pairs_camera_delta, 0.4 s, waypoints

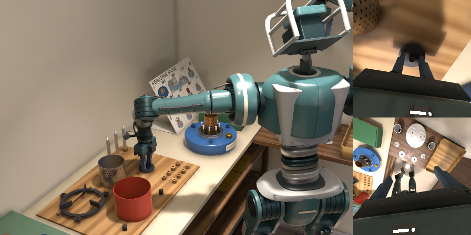R 611 -368 1939, 3 89 46, 99 -8 9, 110. L -133 208 1925, 2 89 46, 48 -41 77, 35. Base. Camera 1101, -3 -89 -46

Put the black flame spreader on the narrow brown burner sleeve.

R: position x=+0 y=+0 z=+0 | L: position x=+0 y=+1 z=+0 rotation rx=+0.2 ry=+0.5 rz=-0.1 grip=-35 | base forward=+0 left=+0 turn_left=+0.0
